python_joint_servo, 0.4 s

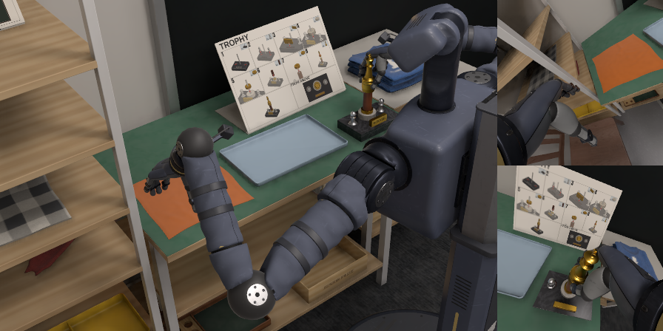R joints 89 92 -83 128 70 -59 66, 469 -347 934, 11 32 -94, 95 -30 2, 32, tips 15 22 124, 24 69 125, 6 70 125, -10 43 56, -22 42 51. L joints 5 70 36 119 76 -101 17, 408 454 1009, 0 0 -100, -100 0 0, 96, tips 15 12 123, 21 -106 124, 4 -106 125, -13 -107 122, -28 -104 102. Torso joints 581. Base. Camera -546 1112 1918, 59 -55 -59, -71 -70 -6
right.servo_j([1.546, 1.598, -1.446, 2.225, 1.228, -1.025, 1.150])
right.gripper.move(0.032)
right.move_thumb(0.015, 0.022, 0.124)
right.move_index(0.024, 0.069, 0.125)
right.move_middle(0.006, 0.070, 0.125)
right.move_ring(-0.010, 0.043, 0.056)
right.move_little(-0.022, 0.042, 0.051)
left.servo_j([0.094, 1.216, 0.628, 2.081, 1.328, -1.755, 0.289])
left.gripper.move(0.096)
left.move_thumb(0.015, 0.012, 0.123)
left.move_index(0.021, -0.106, 0.124)
left.move_middle(0.004, -0.106, 0.125)
left.move_ring(-0.013, -0.107, 0.122)
left.move_little(-0.028, -0.104, 0.102)
torso.move(0.581)
base.move(0.000, 0.000, 0.000)

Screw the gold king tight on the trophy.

right.servo_j([1.677, 1.329, -1.577, 2.344, 0.923, -1.688, 2.134])
right.gripper.move(0.017)
right.move_thumb(0.018, 0.056, 0.112)
right.move_index(0.022, 0.050, 0.119)
right.move_middle(0.005, 0.052, 0.118)
right.move_ring(-0.010, 0.042, 0.056)
left.servo_j([0.099, 1.215, 0.628, 2.080, 1.329, -1.760, 0.287])
torso.move(0.579)
